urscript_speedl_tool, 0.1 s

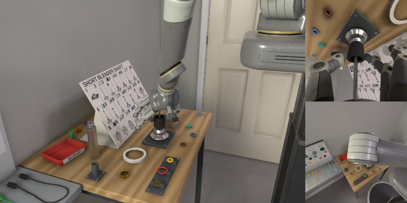R 22 439 902, -12 87 48, -97 -1 -23, 44, tips 0 -35 176, 30 95 176, 0 32 178, -30 94 176. Base. Camera 1326, -1 38 93, 100 1 0

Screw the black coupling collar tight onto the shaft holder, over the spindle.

speedl(in_tool([0.024, -0.008, 0.033, 0.00, 0.00, 0.00]), a=5)
rq_move(207)
set_thumb([0.000, 0.000, 0.000])
set_index([0.000, 0.000, 0.000])
set_middle([0.000, 0.000, 0.000])
set_ring([0.000, 0.000, 0.000])
set_base([0.000, 0.000, 0.00])
